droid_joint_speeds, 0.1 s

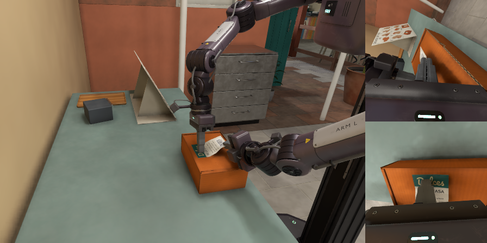R joints 68 4 -104 57 -55 2 129, 487 56 872, -6 25 -97, 23 -94 -26, 0. L joints 37 53 -97 91 8 23 -32, 401 62 893, 30 -88 -37, -39 24 -89, 0. Torso joints 883. Base. Camera 563 739 1314, -1 -89 -45, -100 0 4

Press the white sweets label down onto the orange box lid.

[0.00, 0.00, 0.00, 0.00, 0.00, 0.00, 0.00, 1.00, 0.00, 0.00, 0.00, 0.00, 0.00, 0.00, 0.00, 0.88, 0.000, 0.000, 0.000, 0.00]
